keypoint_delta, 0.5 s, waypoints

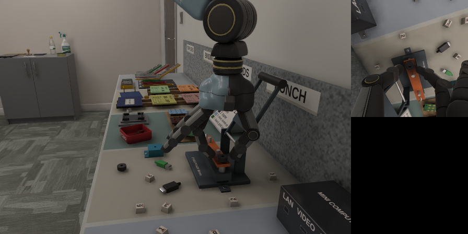R 106 271 543, 0 100 0, -98 0 18, 31, tips 0 -27 176, 30 125 157, 0 27 178, -30 124 157. Camera 351, 0 33 94, 100 1 0

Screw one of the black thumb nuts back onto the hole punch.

R493500490498499506505500493t500500500i500500500m500499500r500500500
